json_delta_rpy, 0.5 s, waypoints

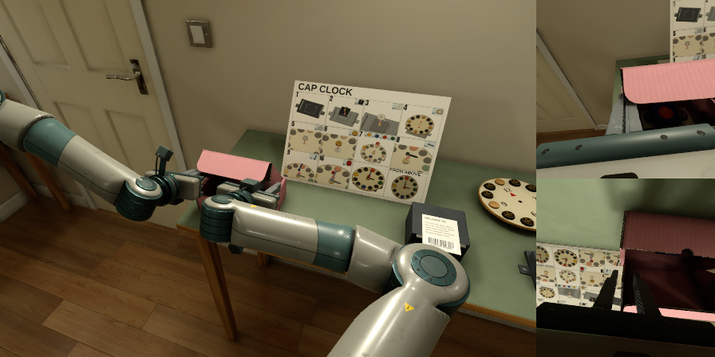R 704 -68 115, 89 1 -45, 0 100 3, 32. L 697 121 116, 89 6 -45, 8 -100 3, 2. Base. Camera 166 -305 644, 69 31 -65, 37 -93 -4

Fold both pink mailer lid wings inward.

{"right": {"position": {"x": -48.4, "y": -4.1, "z": 22.6}, "rotation": {"roll": -0.1, "pitch": 2.7, "yaw": 0.5}, "grip": 0.21}, "left": {"position": {"x": 0.7, "y": 0.3, "z": -1.7}, "rotation": {"roll": 0.0, "pitch": 0.7, "yaw": 0.1}, "grip": 0.00}}
